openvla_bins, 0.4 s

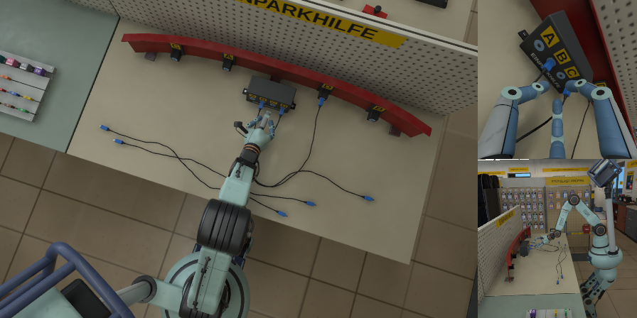R 98 -146 1147, 34 -74 58, 90 7 -44, 31, tips 0 -23 147, 21 12 147, -20 12 146. Base. Camera 1193, 0 -13 -99

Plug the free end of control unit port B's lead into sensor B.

172 175 116 120 130 183 56 128 128 128 128 128 128 128 128 128 128 128 128
